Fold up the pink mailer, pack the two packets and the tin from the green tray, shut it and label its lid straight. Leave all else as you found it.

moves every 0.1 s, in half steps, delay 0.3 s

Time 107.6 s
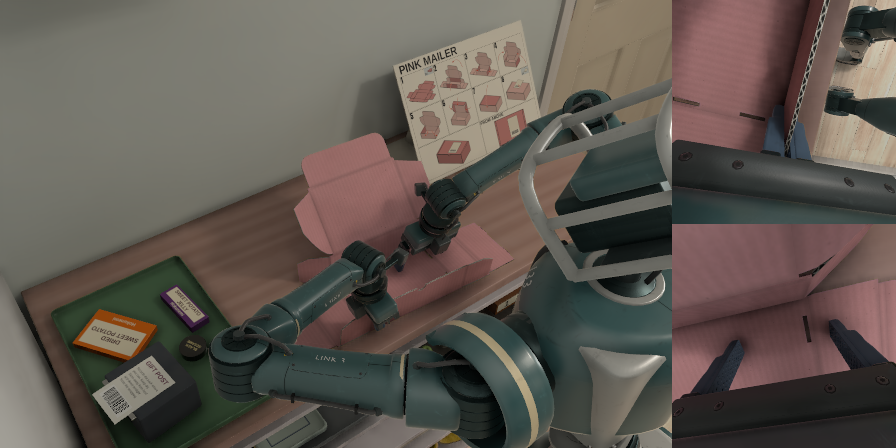C542 R546753501486597522585500552100e618668509 L522754453516597516552505415003e470687385

R517476528502448513500
R519484530504438513492e580500505
R522488533504434513500
R524490535503432515496
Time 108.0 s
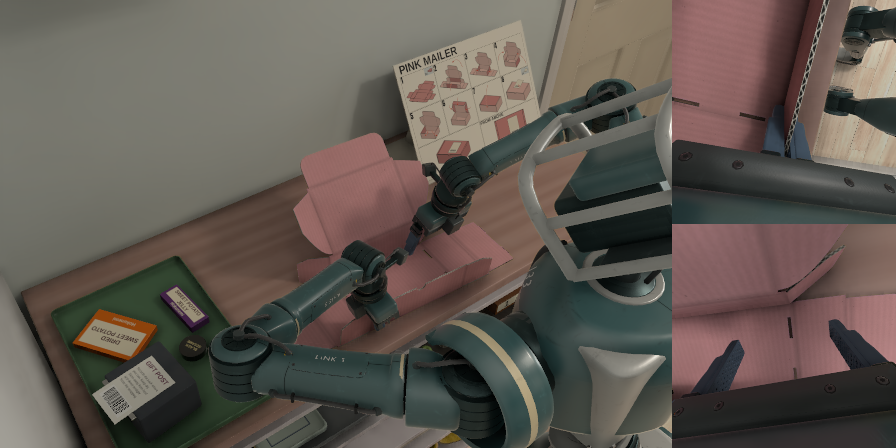C542 R550742505481596520577502564096e629663511 L521754453516597516552505415003e470687385

R526492535503432515500
R526494535504432513495
R526492535504432513500
R526492533503432515493
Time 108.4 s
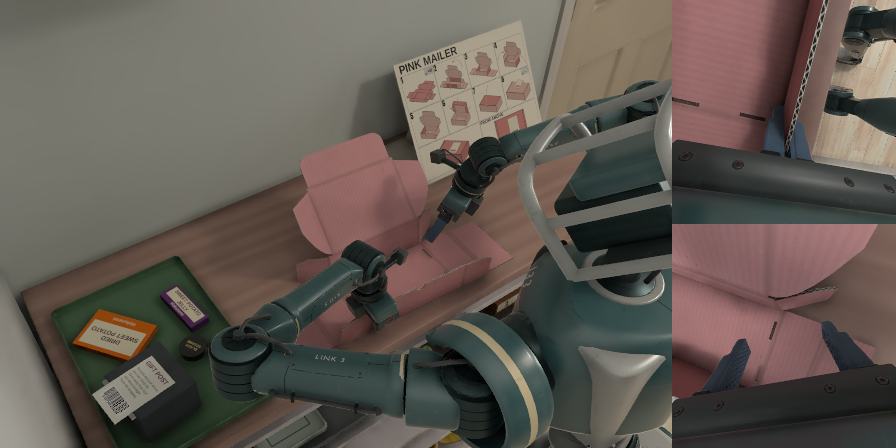C542 R555738512463593509539507592084e647666512 L521754453516597516553505415003e470687385

R527494531505432515500
R525500531505434515500
R517510532504446513500
R506524534500460512500
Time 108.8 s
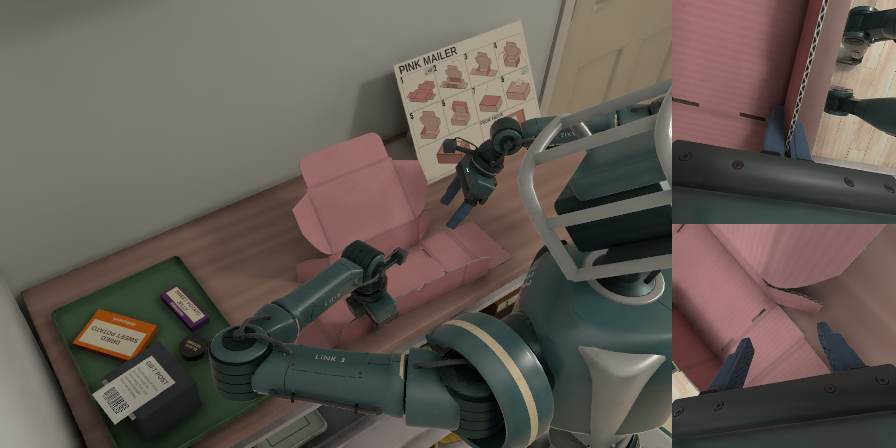C542 R562736519454588490489506599072e659673511 L521754453516598516553505415003e470687385

R488546532498476512500
R470560529496492509500e462532509
R452548507497500506500e458520509
R444524482
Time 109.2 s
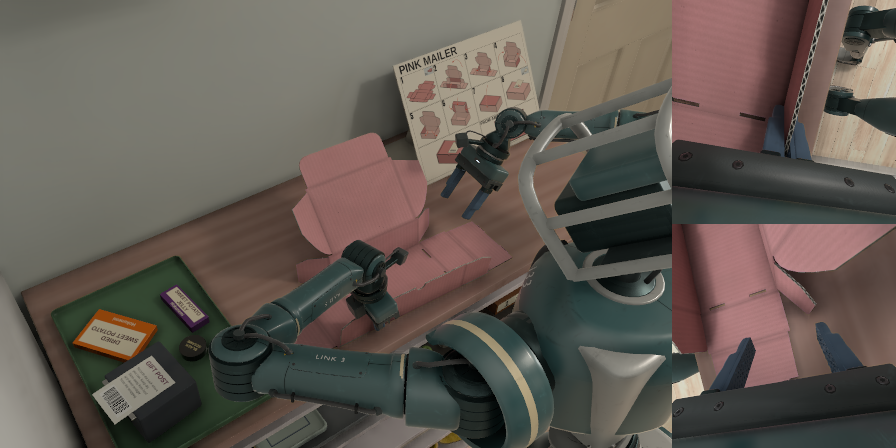C542 R566737526452583473451501587072e659680511 L521754453516598516553505415003e470687385

R463508459503500496500
R492502446506500491500
R515500440508500487500
R528502434506500487500
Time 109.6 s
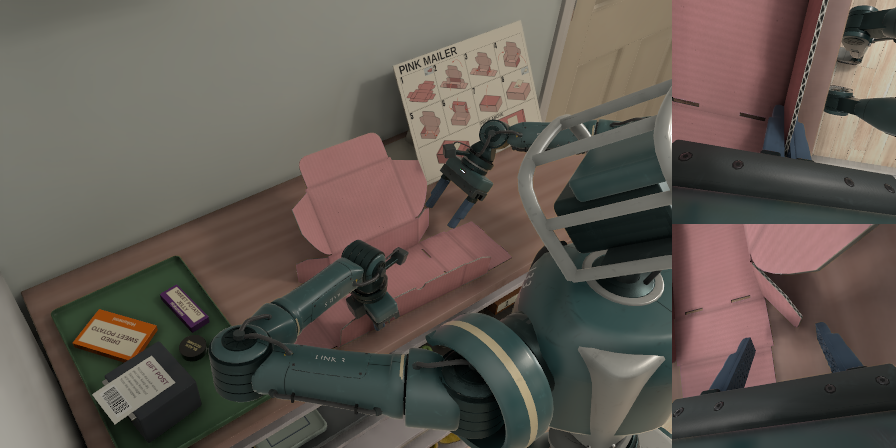C542 R557746527449580469448500585072e651685513 L521754453516598515553505415003e470687385

R531502430506500487500
R523502429506500487500
R499502429
R474502432e475484505
